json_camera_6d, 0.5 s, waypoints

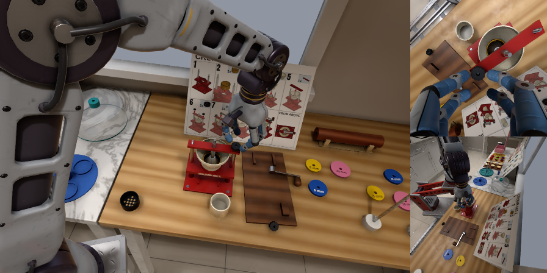R 97 7 678, -7 66 75, -74 -54 41, 28, tips 19 -22 146, 18 22 146, -18 22 146, -18 -22 146. Base. Camera 708, 7 -66 -75
{"arm": {"position": [0.097, 0.007, 0.678], "rotation": [-0.673, 0.524, -0.522, -0.737, -0.538, 0.410], "gripper": 0.028, "thumb": [0.019, -0.022, 0.146], "index": [0.018, 0.022, 0.146], "middle": [-0.018, 0.022, 0.146], "ring": [-0.018, -0.022, 0.146]}, "base": [0.000, 0.000, 0.000]}

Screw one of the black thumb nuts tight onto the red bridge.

{"arm": {"position": [0.078, 0.011, 0.687], "rotation": [0.347, 0.718, -0.603, -0.936, 0.221, -0.275], "gripper": 0.028, "thumb": [0.019, -0.022, 0.146], "index": [0.018, 0.022, 0.147], "middle": [-0.018, 0.022, 0.146], "ring": [-0.018, -0.021, 0.147]}, "base": [0.000, 0.000, 0.000]}
